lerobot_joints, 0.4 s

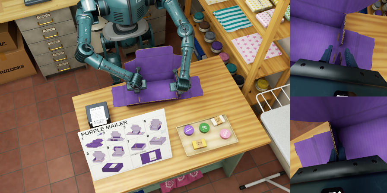R joints 90 16 -115 76 116 -73 -117, 439 -59 897, -34 7 -94, 19 98 1, 3. L joints 84 9 -111 36 114 -103 -163, 510 167 924, -53 9 -84, 15 99 1, 40. Torso joints 453. Base. Camera 1464 -265 2442, -52 13 -84, 29 96 -3
{"right_j1.pos": 89.5, "right_j2.pos": 16.2, "right_j3.pos": -115.5, "right_j4.pos": 76.5, "right_j5.pos": 116.0, "right_j6.pos": -72.8, "right_j7.pos": -117.5, "right_grip.pos": 2, "left_j1.pos": 83.7, "left_j2.pos": 8.7, "left_j3.pos": -111.1, "left_j4.pos": 36.2, "left_j5.pos": 113.5, "left_j6.pos": -103.5, "left_j7.pos": -162.6, "left_grip.pos": 36, "t1.pos": 452.7, "forward.pos": 0.0, "left.pos": 0.0, "turn_left.pos": 0.0}

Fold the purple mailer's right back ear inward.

{"right_j1.pos": 88.7, "right_j2.pos": 16.0, "right_j3.pos": -116.2, "right_j4.pos": 76.1, "right_j5.pos": 115.1, "right_j6.pos": -71.9, "right_j7.pos": -117.5, "right_grip.pos": 0, "left_j1.pos": 81.5, "left_j2.pos": 9.4, "left_j3.pos": -110.8, "left_j4.pos": 37.6, "left_j5.pos": 112.4, "left_j6.pos": -101.2, "left_j7.pos": -161.9, "left_grip.pos": 36, "t1.pos": 452.0, "forward.pos": 0.0, "left.pos": -0.1, "turn_left.pos": 0.0}
